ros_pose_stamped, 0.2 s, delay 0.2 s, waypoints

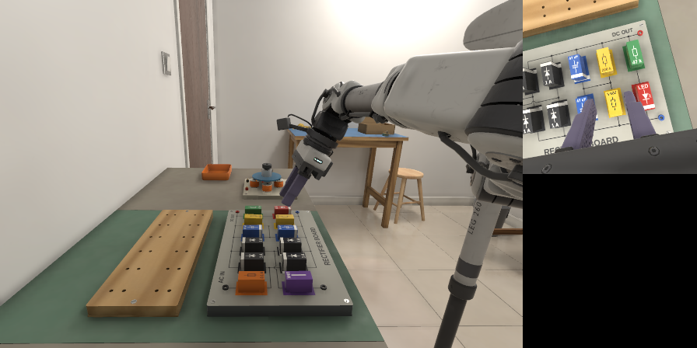R 613 -119 95, 46 -1 -89, -2 -100 0, 37. Base. Camera 690 415 307, -4 -96 -29, -100 3 1
pose: {position: {x: 0.6132, y: -0.1192, z: 0.0946}, orientation: {x: 0.971, y: -0.008, z: 0.238, w: 0.003}}
gripper: {position: 0.0366}
base: {forward: 0.0000, left: 0.0000, turn_left: 0.000}

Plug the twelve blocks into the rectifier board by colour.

pose: {position: {x: 0.6143, y: -0.1076, z: 0.1625}, orientation: {x: 0.972, y: -0.009, z: 0.234, w: 0.000}}
base: {forward: -0.0001, left: 0.0002, turn_left: 0.000}
